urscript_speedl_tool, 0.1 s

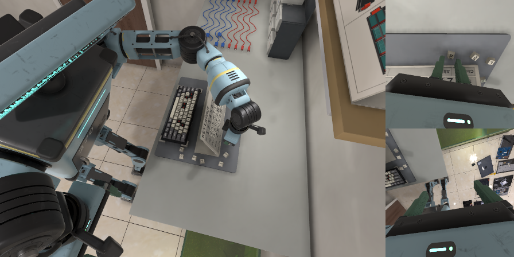R -188 435 16, 0 100 0, -24 0 -97, 110. L 136 732 342, -11 99 6, -45 1 -89, 26. Base. Camera 770, -1 88 47, 100 1 0

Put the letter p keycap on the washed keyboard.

speedl(in_tool([0.000, 0.000, 0.000, 0.00, 0.00, 0.00]), a=5) # right
rq_move(0) # right
speedl(in_tool([0.000, 0.003, 0.032, 0.00, 0.00, 0.00]), a=5) # left
rq_move(195) # left
set_base([0.000, 0.000, 0.00])
